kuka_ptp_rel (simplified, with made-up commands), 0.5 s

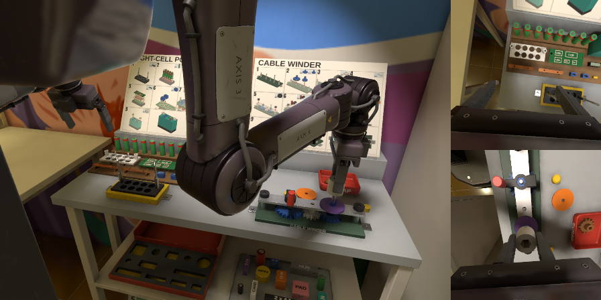R joints -5 -1 36 105 11 -100 47, 346 -448 115, 0 0 -100, 100 -5 0, 35. L joints -20 1 -2 127 0 -87 1, 409 218 184, 34 0 -94, 0 -100 0, 110. Torso joints 882. Base. Camera -238 -291 457, 89 16 -43, 19 -98 1

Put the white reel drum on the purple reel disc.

R: PTP_REL {A1 0.27, A2 -0.99, A3 0.55, A4 -4.51, A5 0.03, A6 4.94, A7 -0.77}
R: GRIP(24.8)
